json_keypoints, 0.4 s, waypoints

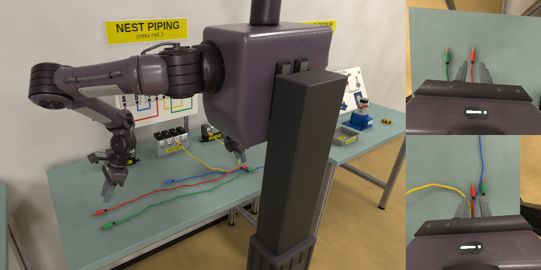R 299 -179 67, 0 -39 -92, -100 0 0, 27. L 351 387 67, 1 42 -91, 100 -3 0, 27. Base. Camera -472 514 702, 75 -48 -46, -54 -84 1
{"right": {"points": [299.2, -132.0, 177.2, 323.0, -178.8, 66.8, 275.8, -178.7, 66.6]}, "left": {"points": [349.7, 337.5, 176.1, 374.6, 386.7, 67.0, 327.5, 388.2, 67.0]}, "base": [0.0, 0.0, 0.000]}

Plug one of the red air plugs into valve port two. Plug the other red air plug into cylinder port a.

{"right": {"points": [313.7, -140.8, 164.1, 322.5, -185.0, 51.2, 283.5, -184.7, 54.9]}, "left": {"points": [349.2, 344.2, 159.2, 374.1, 393.4, 50.1, 326.9, 394.9, 50.2]}, "base": [0.1, 0.0, 0.000]}
